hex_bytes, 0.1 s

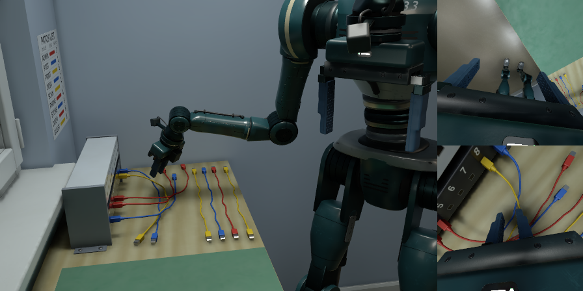R -212 533 1301, -42 87 26, 53 0 85, 24. L 191 189 573, 0 100 0, -73 0 68, 110. Base. Camera 615, -1 33 94, 100 4 0

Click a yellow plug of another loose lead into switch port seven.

8038C18127857F38CFC8D800800800800800800000800800800
